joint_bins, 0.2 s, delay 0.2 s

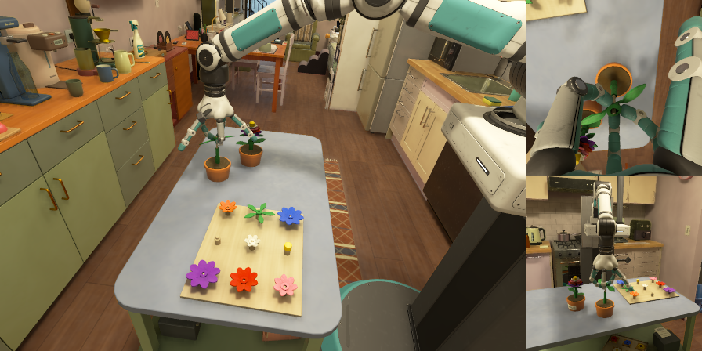R joints 7 67 53 0 60 47, 753 -87 131, 0 0 -100, 59 -81 0, 17, tips 0 -17 132, 111 -36 131, 10 13 133, -9 13 132, -111 -36 131. Torso joints 752. Base. Camera 449 639 546, 17 -81 -57, -97 -24 6

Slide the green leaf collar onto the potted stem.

128 129 128 128 127 128 26 128 128 128 128 128 127 128 128 128 128 128 128 127 128 126 128 128 128 128
